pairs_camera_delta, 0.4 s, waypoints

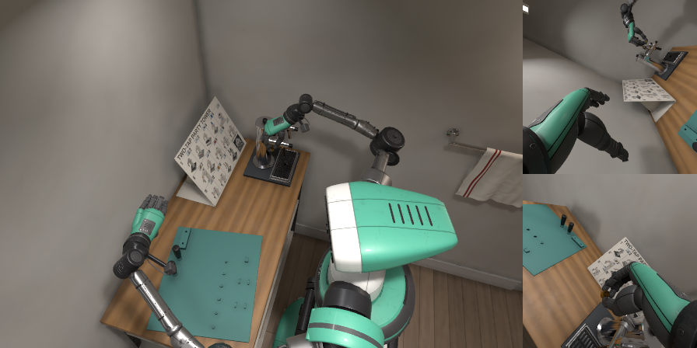R 42 -107 1390, -7 66 75, -99 5 -13, 5, tips 14 35 124, 24 58 126, 6 53 125, -10 43 56, -22 42 51. L -323 139 1084, -26 2 97, -40 91 -13, 96, tips 15 12 123, 21 -106 124, 4 -106 125, -13 -107 122, -28 -104 102. Base. Camera 2084, 2 -65 -76

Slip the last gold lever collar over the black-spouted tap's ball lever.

R: position x=+36 y=-91 z=+58 rotation rx=-0.6 ry=+8.6 rz=+10.4 grip=-5 thumb thumb_x=+3 thumb_y=+11 thumb_z=-4 index index_x=-2 index_y=-11 index_z=-4 ring ring_x=+0 ring_y=+0 ring_z=+0 little little_x=+1 little_y=-1 little_z=+1 | L: position x=+0 y=+0 z=+0
